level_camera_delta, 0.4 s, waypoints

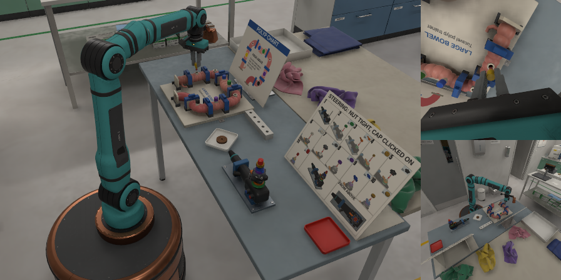R -69 880 1651, 0 100 -1, -87 0 49, 17. Base. Camera 1848, 0 63 78, 100 0 0

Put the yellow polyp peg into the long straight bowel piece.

R501502500500500500483 B500500500
